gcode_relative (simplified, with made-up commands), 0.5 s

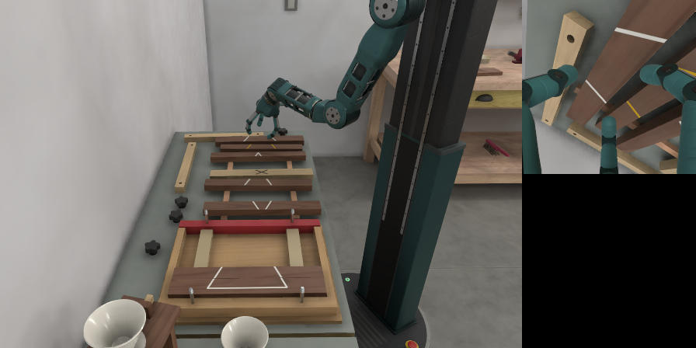R 200 -507 80, 18 -30 -94, 45 87 -19, 74, tips 0 -45 153, 39 23 153, -39 23 152. Base. Camera 864 761 739, -40 -76 -52, -88 47 -1

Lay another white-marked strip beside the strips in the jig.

G91 G1 X0.0 Y0.0 Z0.0 A0.0 B0.0 C0.0 S74.3
M100 (base) -0.9 0.0 0.2
